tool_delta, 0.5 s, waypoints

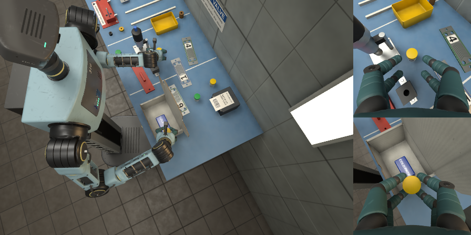R -46 1028 219, 4 84 54, 100 0 -6, 19, tips 19 -18 131, 19 17 130, -19 13 131, -19 -14 131. L -110 1082 695, 8 75 65, 99 0 -12, 40, tips 19 28 131, 19 -28 131, -19 -28 131, -19 28 131. Base. Camera 1180, 0 96 28, 100 0 0

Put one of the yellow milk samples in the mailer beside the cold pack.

R604431598532501451485t500502499i500496499m500498499r500502499 L499498503501500498499t500501501i500500501m500500501r500500501 B500500500
